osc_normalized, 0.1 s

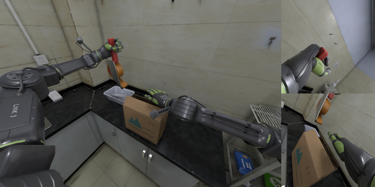R 498 120 1101, 31 28 -91, 68 61 42, 29, tips 56 104 74, 26 144 96, 4 153 102, -18 144 98, -40 123 85. L 599 356 1401, 4 -97 23, -94 -12 -32, 0, tips 2 -20 123, 19 -31 90, 6 -38 66, -9 -33 63, -20 -33 61. Base. Head 23 34. Camera 107 38 1454, 76 32 -56, 39 -92 0

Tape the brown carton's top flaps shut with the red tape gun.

[0.019, -0.005, -0.055, 0.000, 0.000, 0.000, 0.39, 0.000, 0.000, 0.000, 0.000, 0.000, 0.000, 0.000, 0.000, 0.000, 0.000, 0.000, 0.000, 0.000, 0.000, 0.000, 0.000, 0.000, 0.000, 0.000, 0.000, 0.000, 1.00, 0.000, 0.000, 0.000, 0.000, 0.000, 0.000, 0.000, 0.000, 0.000, 0.000, 0.000, 0.000, 0.000, 0.000, 0.000, 0.000, 0.000, 0.000, 0.000, 0.000]
